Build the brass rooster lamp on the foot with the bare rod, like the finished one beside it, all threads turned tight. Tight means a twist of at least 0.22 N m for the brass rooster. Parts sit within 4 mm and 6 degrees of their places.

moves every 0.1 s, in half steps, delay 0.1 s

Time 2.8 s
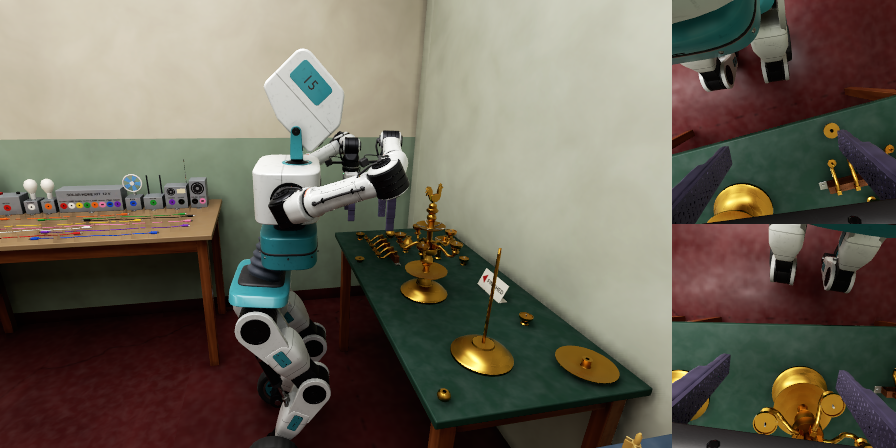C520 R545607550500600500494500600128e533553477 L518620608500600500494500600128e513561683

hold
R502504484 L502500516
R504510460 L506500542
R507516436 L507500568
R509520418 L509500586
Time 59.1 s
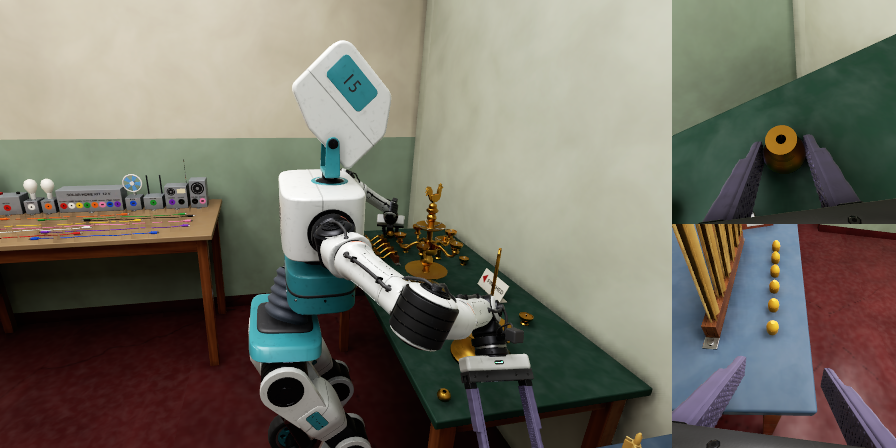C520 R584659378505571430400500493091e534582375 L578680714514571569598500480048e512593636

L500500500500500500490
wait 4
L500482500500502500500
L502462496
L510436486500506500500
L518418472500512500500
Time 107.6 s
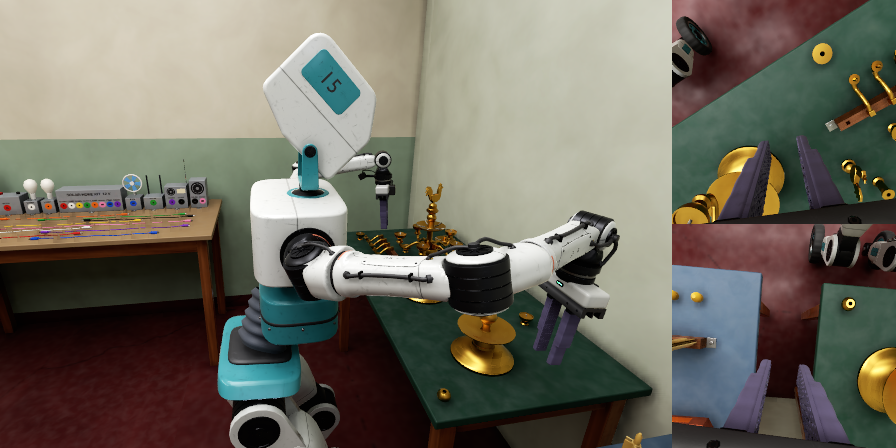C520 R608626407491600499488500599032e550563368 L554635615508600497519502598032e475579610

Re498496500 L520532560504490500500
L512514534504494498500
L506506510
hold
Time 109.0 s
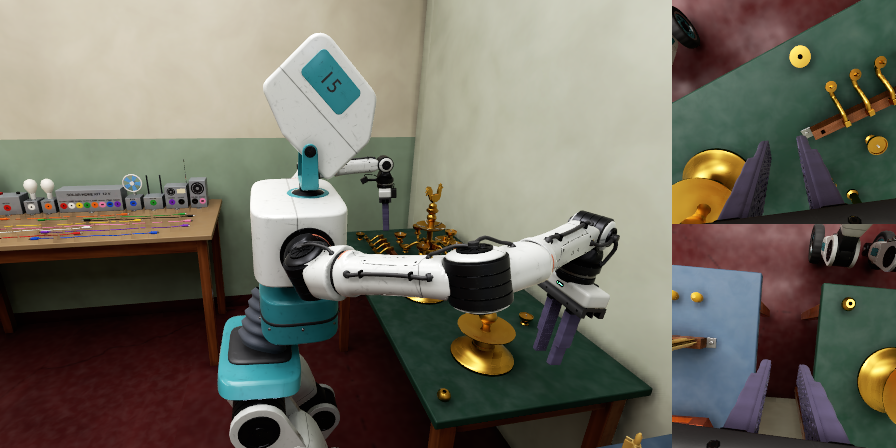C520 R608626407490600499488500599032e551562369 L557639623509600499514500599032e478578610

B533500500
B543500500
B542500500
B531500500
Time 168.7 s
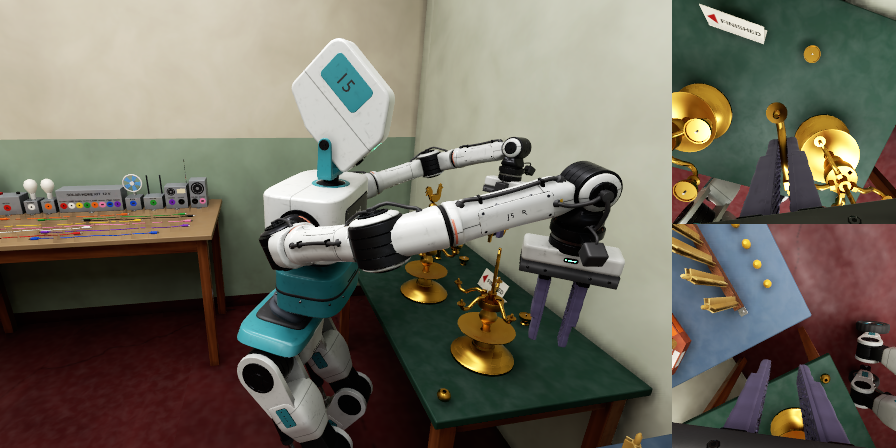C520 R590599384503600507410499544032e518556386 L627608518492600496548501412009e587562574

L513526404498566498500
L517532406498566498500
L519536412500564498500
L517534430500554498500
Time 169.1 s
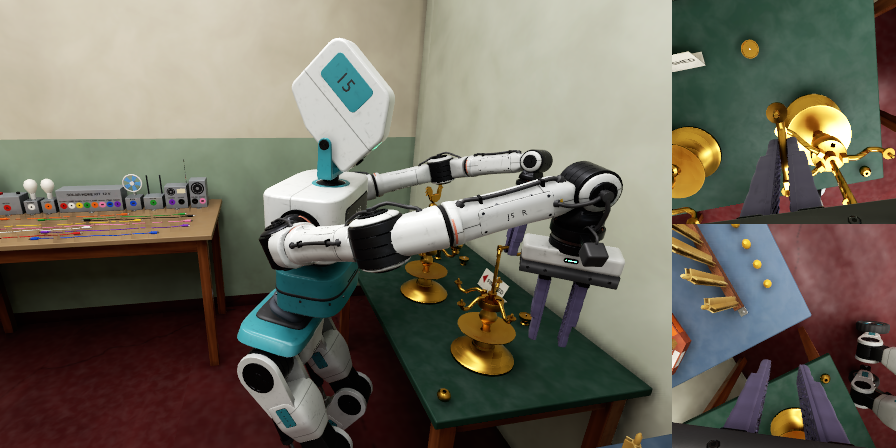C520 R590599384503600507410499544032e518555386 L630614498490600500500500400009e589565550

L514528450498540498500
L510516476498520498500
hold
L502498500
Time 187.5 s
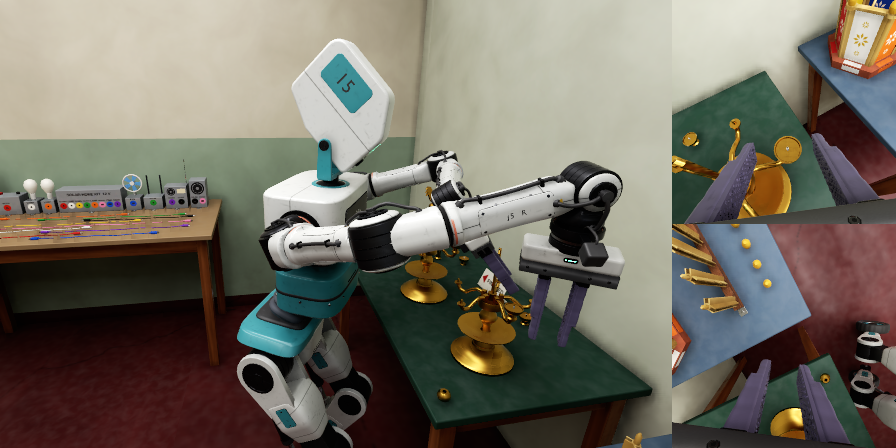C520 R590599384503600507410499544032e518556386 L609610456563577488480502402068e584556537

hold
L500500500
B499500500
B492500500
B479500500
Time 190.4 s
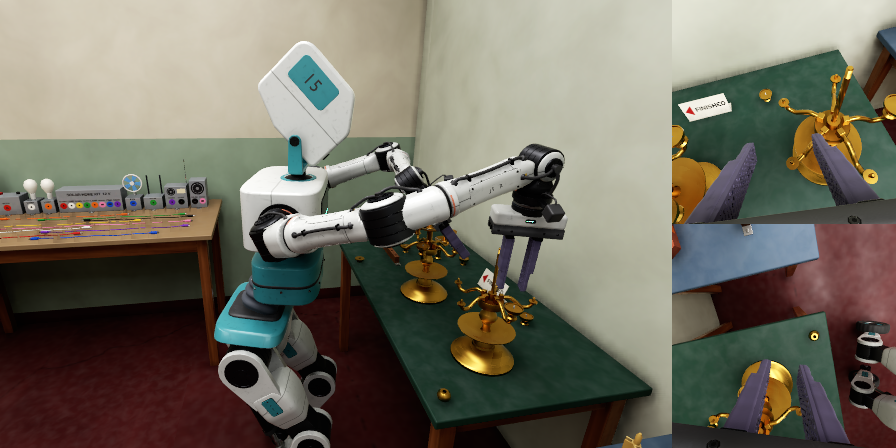C520 R595599429501600508402499518032e524556411 L594610503564577505506502400068e548556574

hold
hold
L518486522500492500500
L536470546500486502500
L547460568500480502500
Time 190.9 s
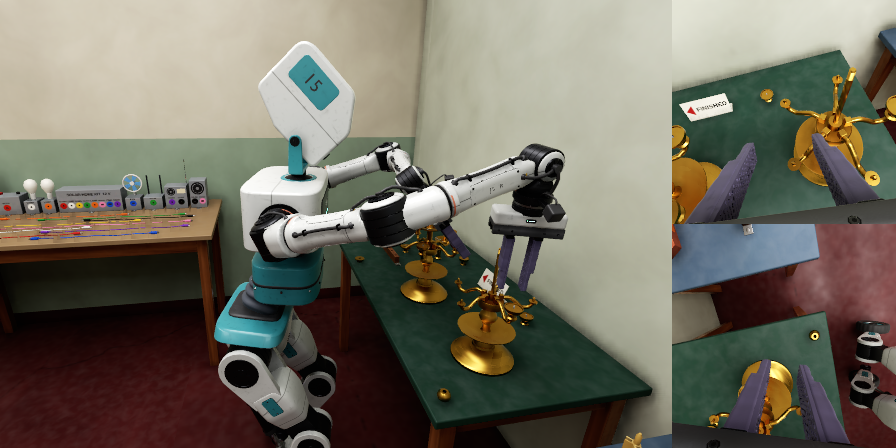C520 R595599429501600508402499518032e524556411 L596608506563577508510502401068e548556576

L553456578500476502500
L555454584498472502500
L553456588498472500500
L549458592500472500500
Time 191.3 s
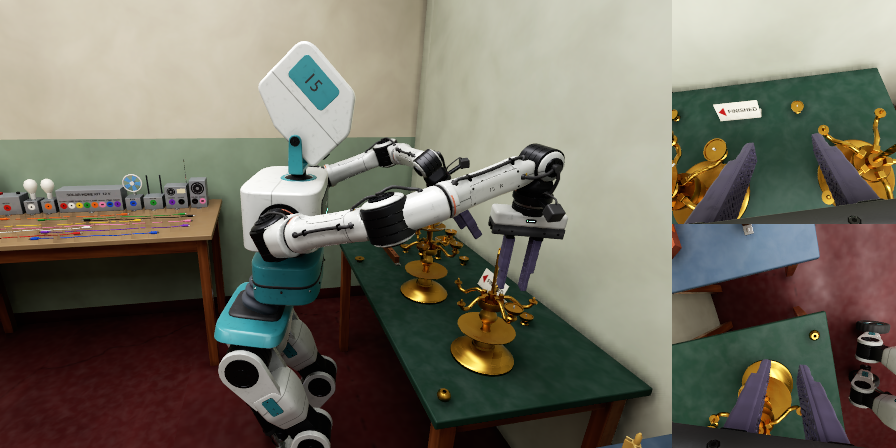C520 R595599429501600508402499518032e524556411 L608599523559578519528501404068e547553583

L545460594500472502500e490484522
L541464596500470502500e490484522
L537468600500470500500e492490522
L531474604500470500500e494496524
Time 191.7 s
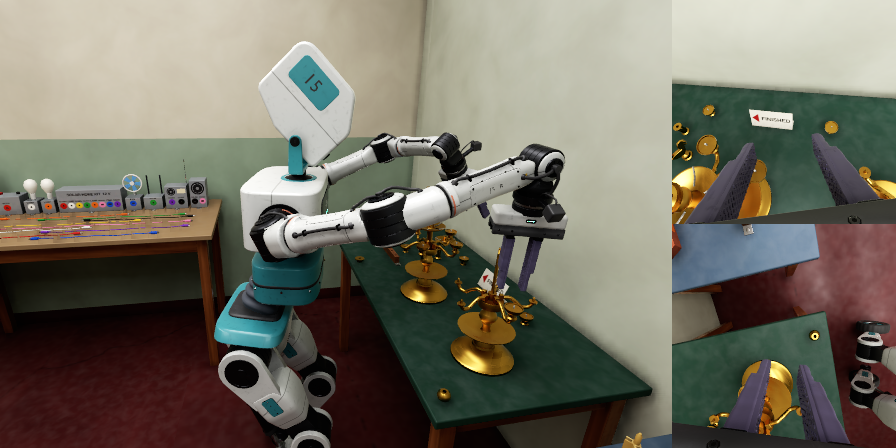C520 R595599429501600508402499518032e524556411 L617590544553579530548501413068e545551588

L525480606500468502500e492500526
L517486610498468502500e494500528
L509492612500468500500e492502534
L501498612500468500500e492504538
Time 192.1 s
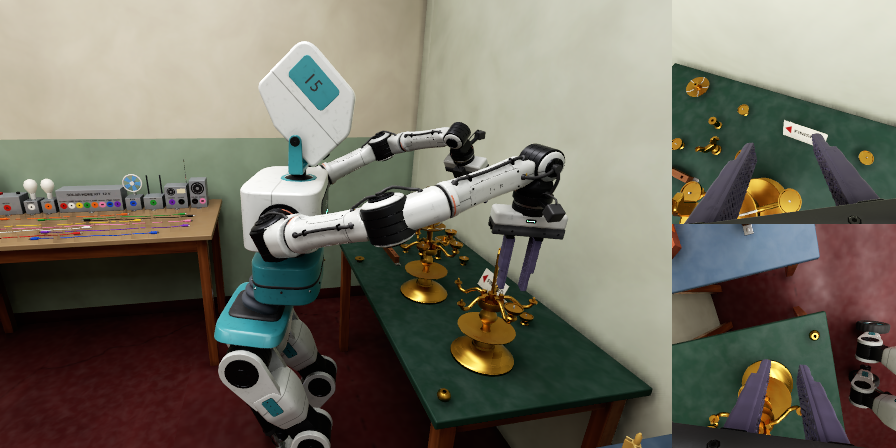C520 R595599429501600508402499518032e524556411 L622587568543581541568501426068e544551595

L493504610500468500500e490506542
L485514610500468500500e488510548
L479520608500470500500e484514552
L471526606500470500500e482516556
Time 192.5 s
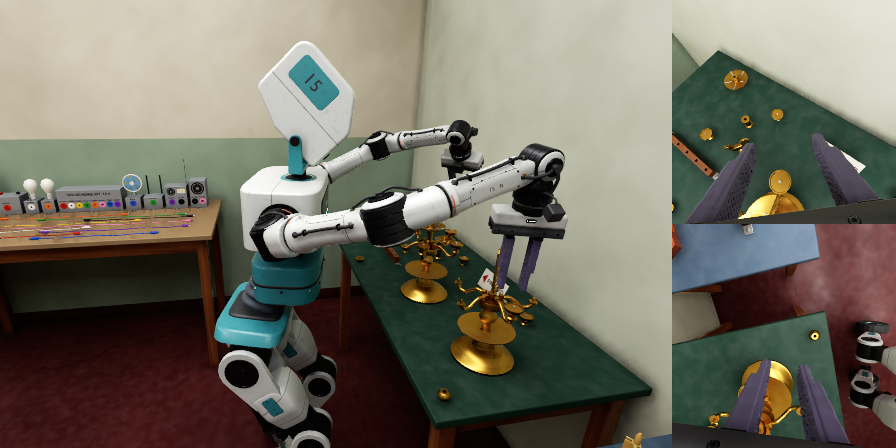C520 R595599429501600508402499518032e524556411 L620588592532581549583501445068e541553605

L465530602500470500500e478518558
L459534598500472500500e476520558
L455538596500472500500e472522558
L451542592500472500500
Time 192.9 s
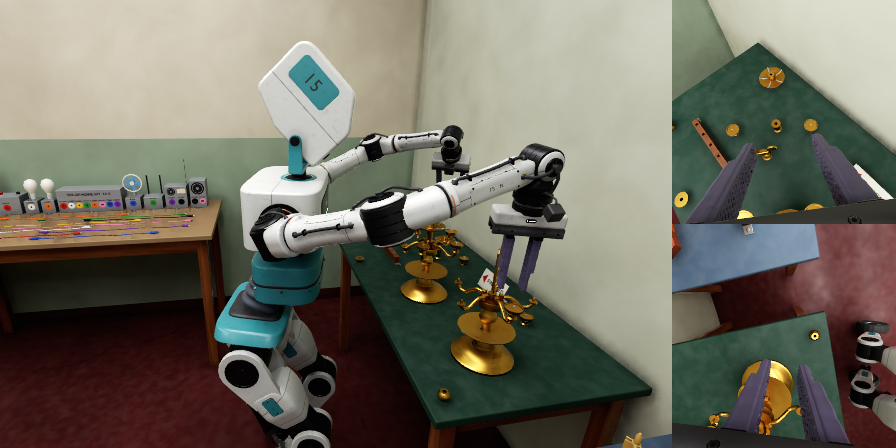C520 R595599429501600508402499518032e524556411 L612595614521581555593500464068e535557618

L449544588500474500500
L445546588500474502500
L443548586502474502500
L443550582502476500500
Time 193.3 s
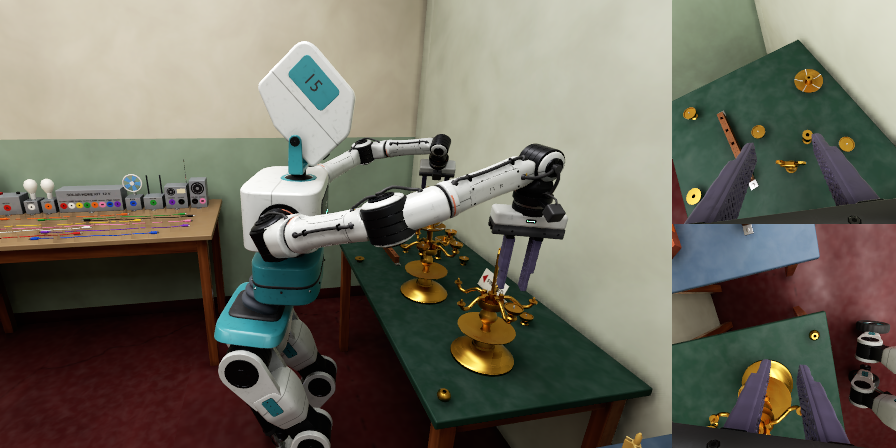C520 R595599429501600508402499518032e524556411 L601605633509581558599500483068e528564630

L443550580502476500500
L441550578502476500500e458522540
L439552576502476500500
L437554575502476500500
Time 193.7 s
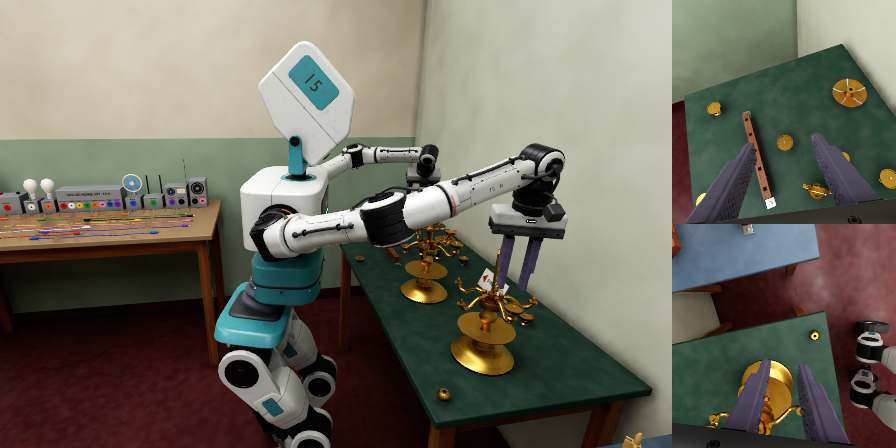C520 R595599429501600508402499518032e524556411 L588616651499580560600500501068e518569639

L437556575502476500500
L437556571502476500500
L437556569502476502500
L435556569502478502500
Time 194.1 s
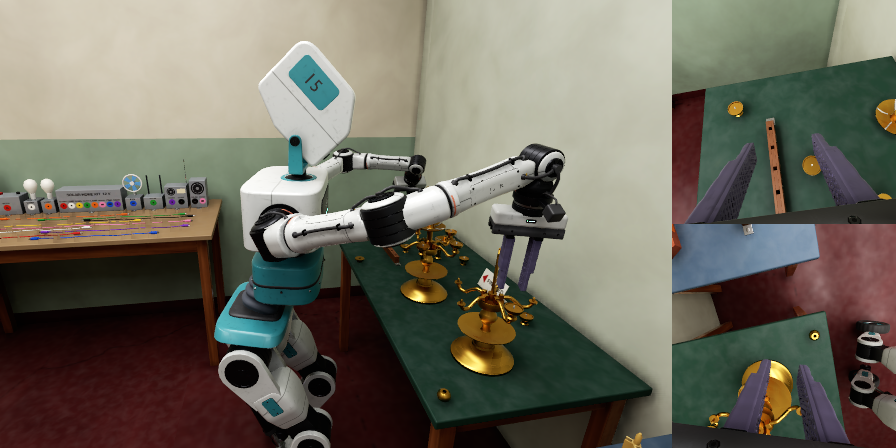C520 R595599429501600508402499518032e524556411 L574629667488579560598500519068e509576646

L435558569502478500500
L435558567502478500500
L435558565502478500500
L435560565502478502500
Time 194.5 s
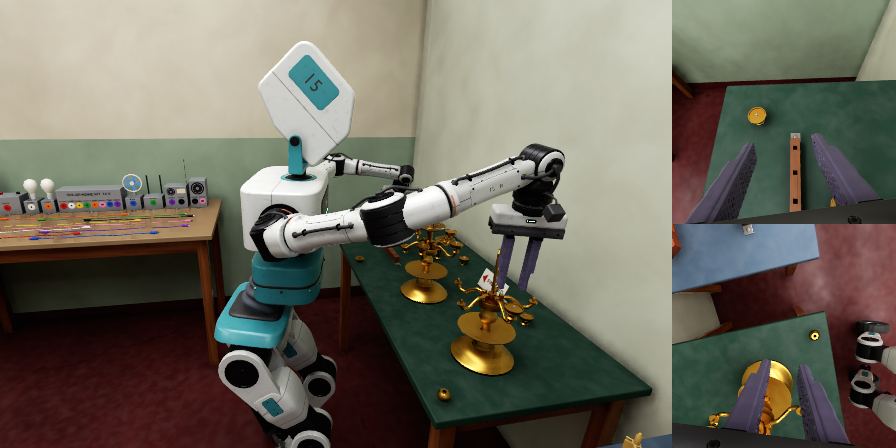C520 R595599429501600508402499518032e524556411 L560641682478578558593500536068e500581649

L435562563502480502500
L438564559502480500500
L440562556502482500500
L452554544502486500500
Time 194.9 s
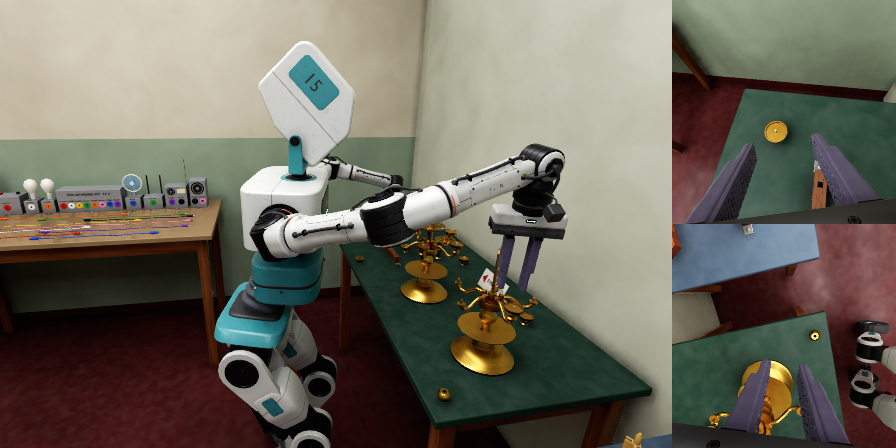C520 R595599429501600508402499518032e524556411 L546655695468577555587500550068e495584651

L470542528502490500500
L486524512
hold
hold
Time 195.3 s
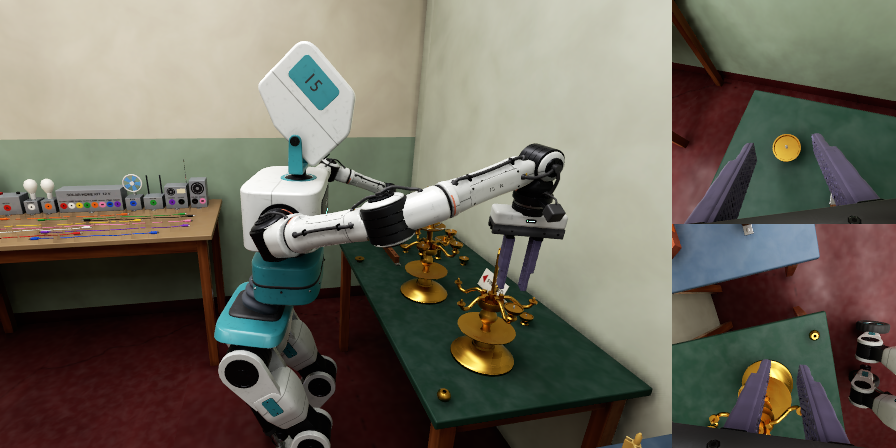C520 R595599429501600508402499518032e524556411 L540663701464577553583500555068e495585651

hold
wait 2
L502500500
hold
hold
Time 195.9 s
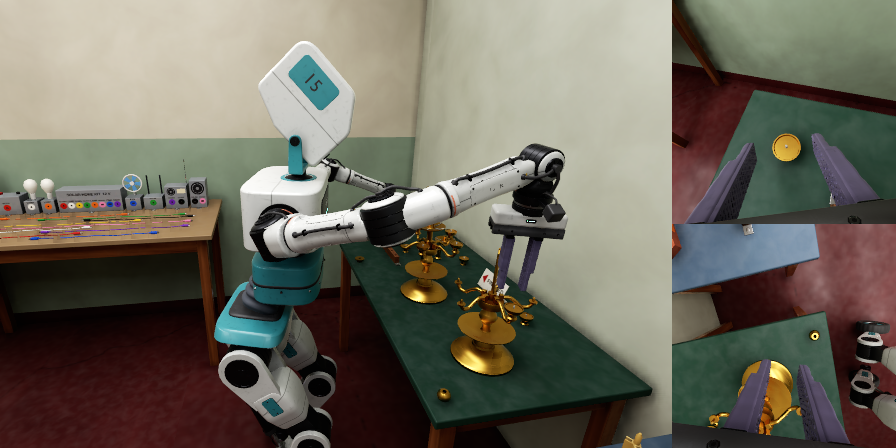C520 R595599429501600508402499518032e524556411 L541663701465577554583500555068e496585651

hold
L496524508
L490550516
L486562522e520508496
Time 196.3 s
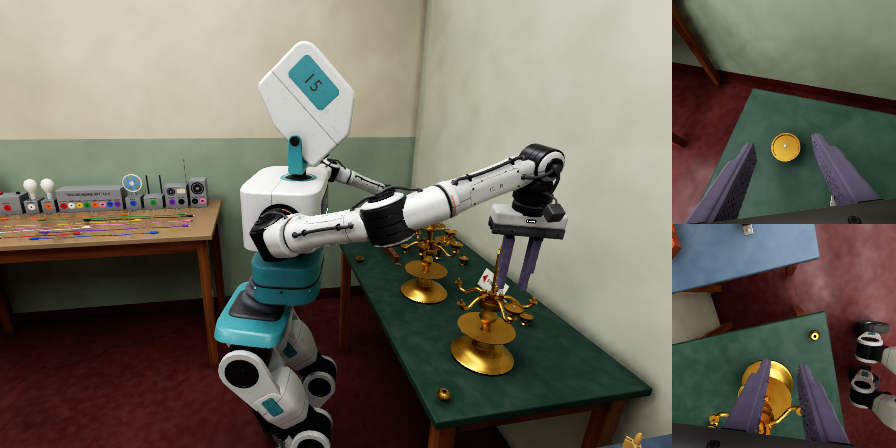C520 R595599429501600508402499518032e524556411 L540668702464577554583500555068e497586650

L486560520e522506494
L492546516
L494532510
L496516504
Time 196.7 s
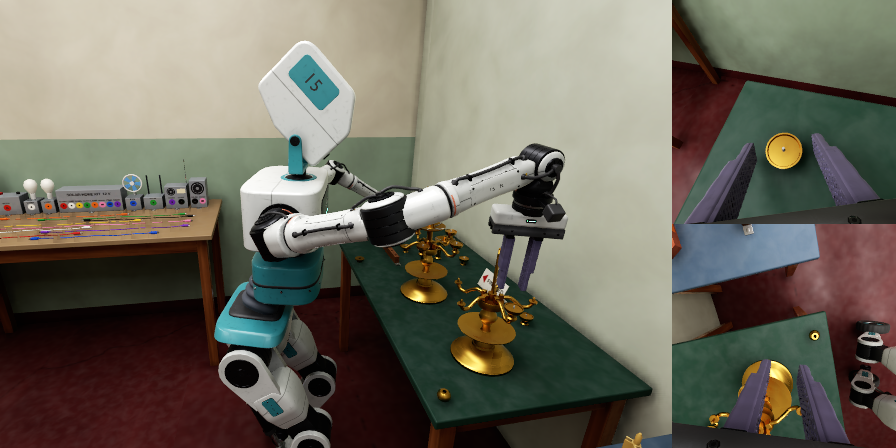C520 R595599429501600508402499518032e524556411 L537678706464577554583500555068e501587649

L498504502
hold
L500500500500500500460
L500500500500500500460
L500500500500500500460
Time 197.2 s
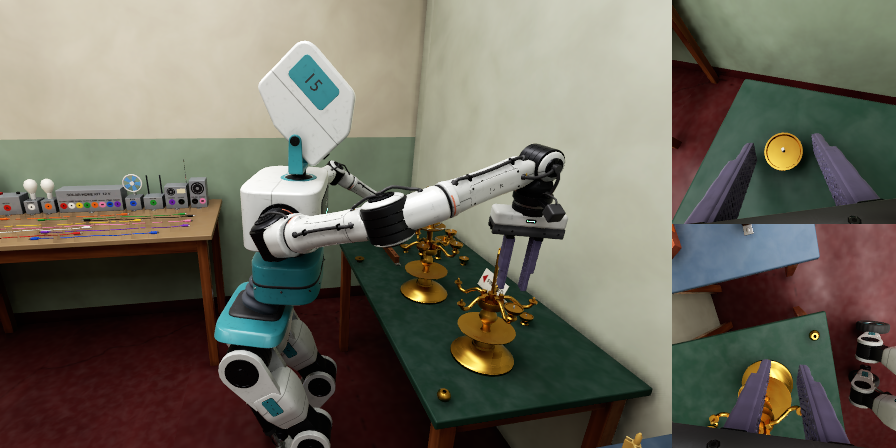C520 R595599429501600508402499518032e524556411 L537679706464577554583500555064e501587649

L500500500500500500460
L500500500500500500490
L500500500500500500490
L500500500500500500490
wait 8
L502484498
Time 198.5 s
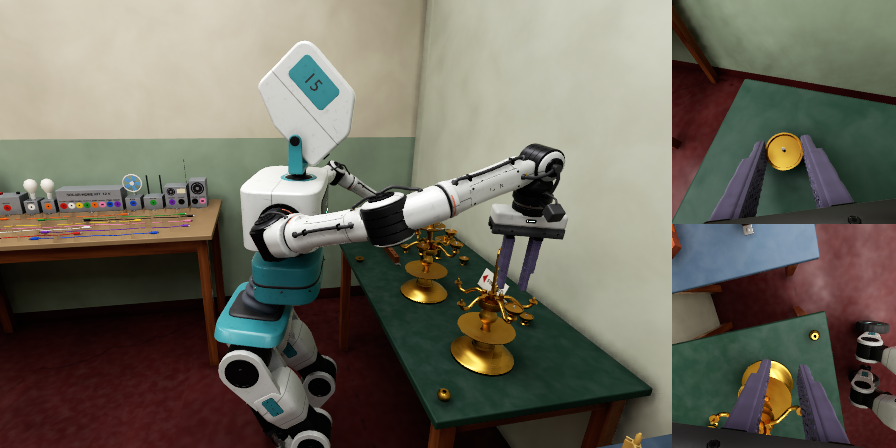C520 R595599429501600508402499518032e524556411 L537679706464577554583500555042e501587649

L506464494
L520444484500504500500
L540432468500510500500
L554428456500512500500
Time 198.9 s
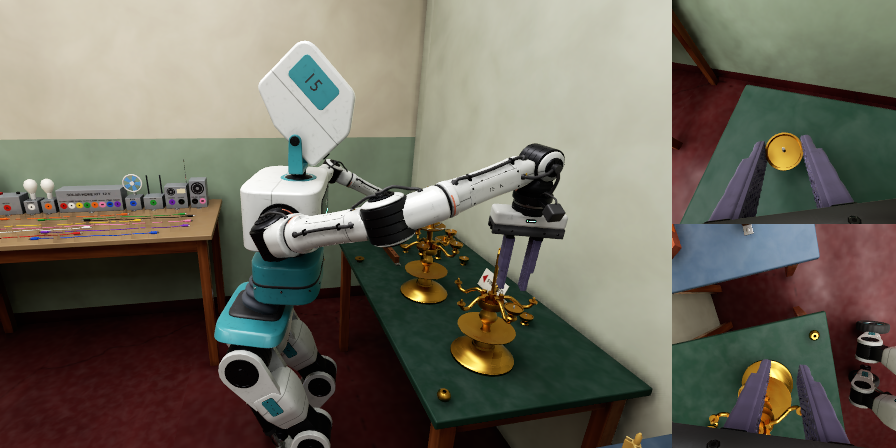C520 R595599429501600508402499518032e524556411 L542668702467577555585500552042e497585650

L562430449502514502500
L568436445502516502500
L570438441500516500500
L570440441500516500500
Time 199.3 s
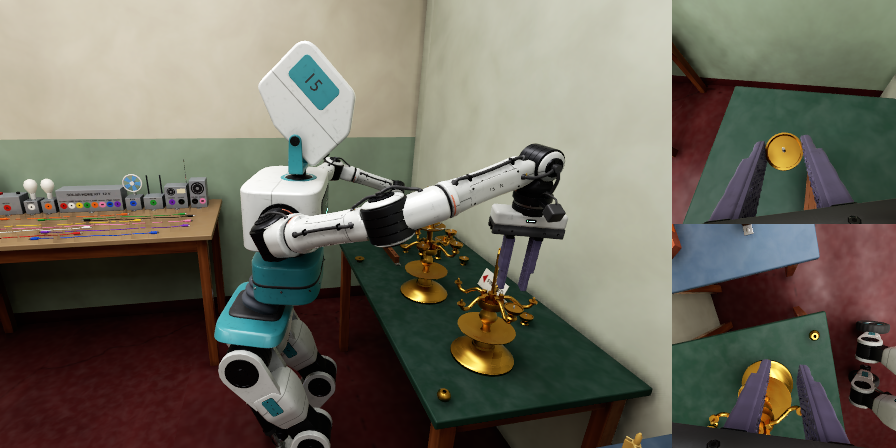C520 R595599429501600508402499518032e524556411 L556653690473577559591500542042e502582649

L570442441500516500500e540478482
L571444439500518500500e544474480
L571442437500520500500
L569444435500518500500
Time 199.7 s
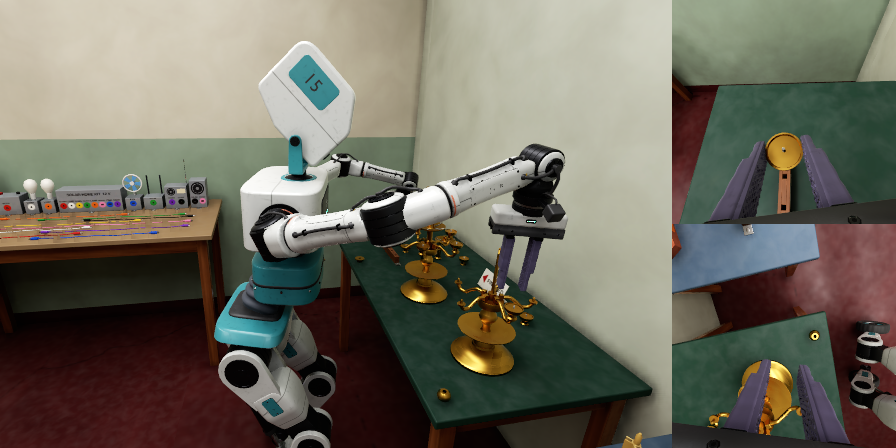C520 R595599429501600508402499518032e524556411 L572641677482576562596500529042e510578645

L569444435500518500500
L569444435500520500500
L569444433500520500500
L567446431500522500500
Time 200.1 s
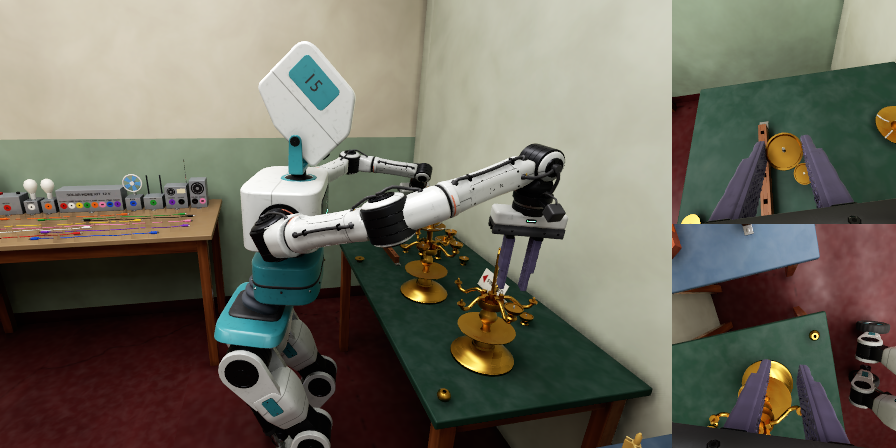C520 R595599429501600508402499518032e524556411 L587628662491576564599500515042e520573638

L567446431500522500500
L565444429500522500500e542466456
L565444427500522500500
L563444427500524500500
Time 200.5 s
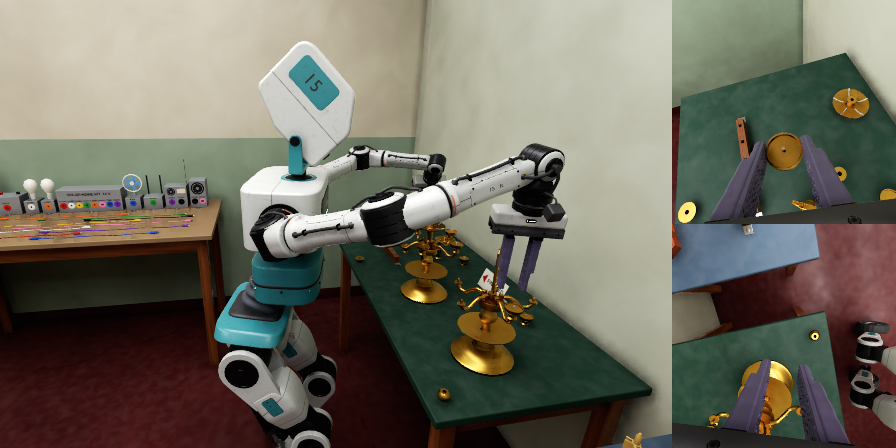C520 R595599429501600508402499518032e524556411 L601616647501576564600500498042e530566629

L559444424500524500500
L557442422500526498500
L553442420500528498500
L549446418500528500500
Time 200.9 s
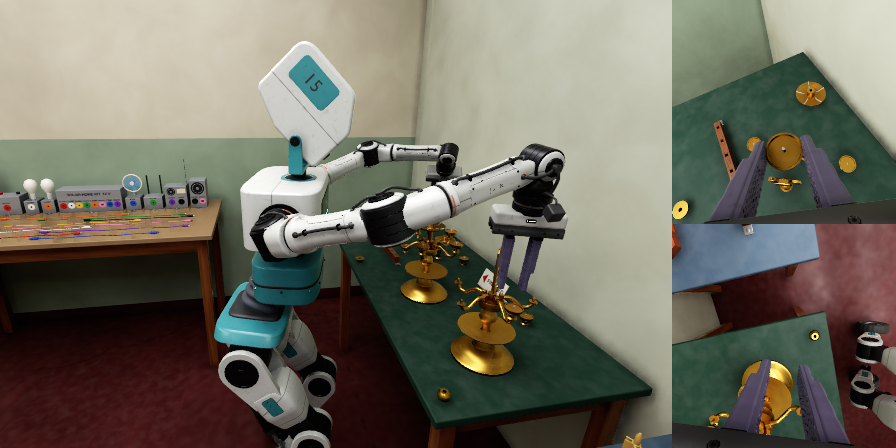C520 R595599429501600508402499518032e524556411 L613604630514577563598500479042e536561619

L547448414500530500500
L541450408500532498500e516470456
L535454402500534498500e510470460
L527460398500536500500e508476464
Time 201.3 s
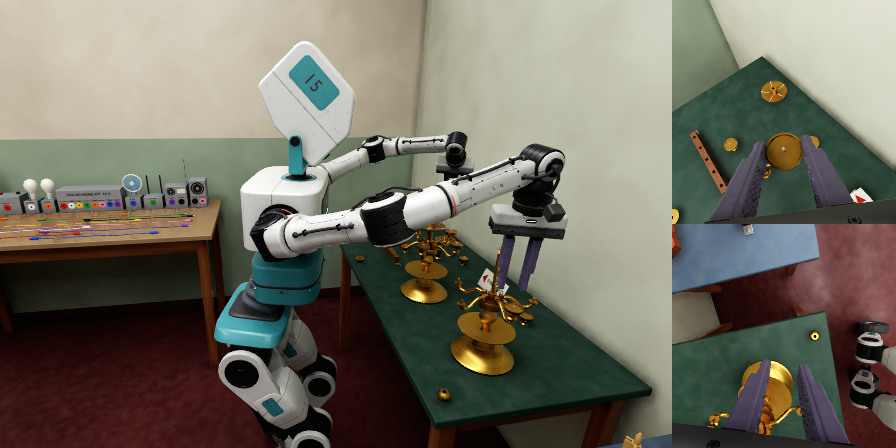C520 R595599429501600508402499518032e524556411 L622593610528576558590500456042e540555609

L521468394500536500500e506482468
L513478392500538500500e504486476
L507488388500540500500e504490480
L499498386498540500500e504494484
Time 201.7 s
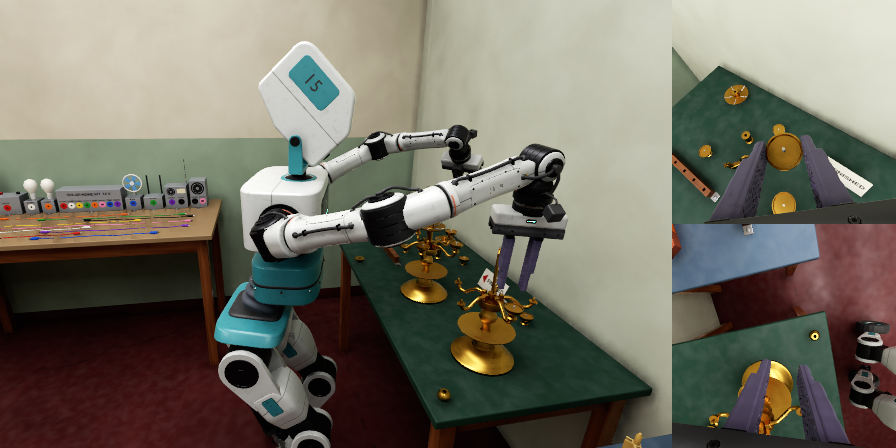C520 R595599429501600508402499518032e524556411 L625588586544576548574500432042e541552603

L493508388498540500500e504496486
L489516388500540500500
L485522390500538500500
L481530392498536502500
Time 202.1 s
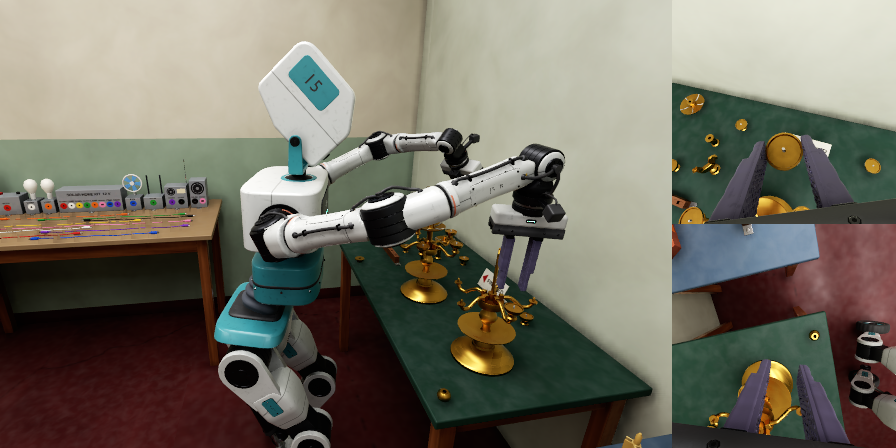C520 R595599429501600508402499518032e524556411 L623591561556576533551501414042e543552599

L477534394498536502500
L475538396500536500500e510508482
L475540398500536500500e510508480
L473546398498536500500e512514478
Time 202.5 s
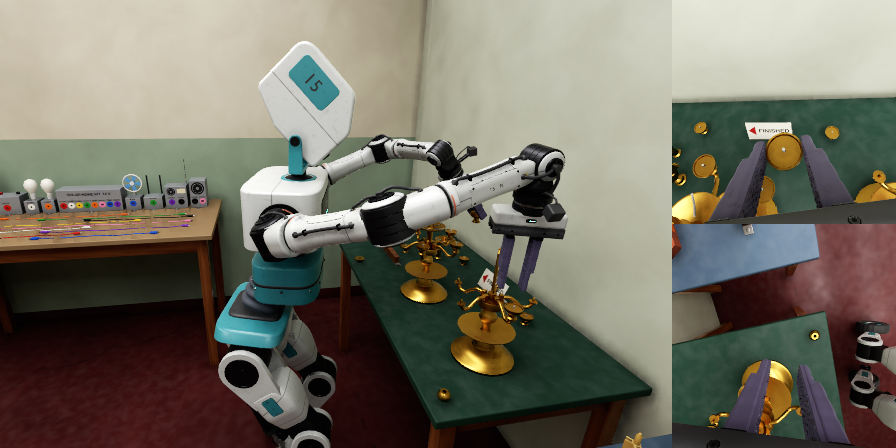C520 R595599429501600508402499518032e524556411 L618599538562576517526501403042e545554595

L471548400498534500500
L471548402500534500500
L469550404500534502500
L469552406498532500500
